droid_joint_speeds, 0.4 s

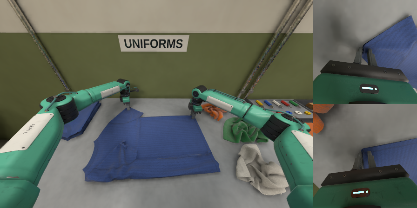R joints 73 39 -80 79 79 -89 -54, 672 -268 814, -6 0 -100, -100 -5 6, 18. L joints 83 23 -97 51 -87 81 -47, 765 226 814, -5 -1 -100, -96 -26 5, 17. Torso joints 581. Base. Head 0 40. Camera 140 0 1381, 76 0 -64, 0 -100 0

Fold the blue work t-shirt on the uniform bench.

[-0.01, 0.02, 0.00, 0.04, 0.00, 0.00, 0.02, 0.92, 0.01, 0.03, 0.00, 0.08, -0.01, 0.00, 0.04, 0.91, 0.000, 0.000, 0.000, 0.000, 0.00, 0.00]
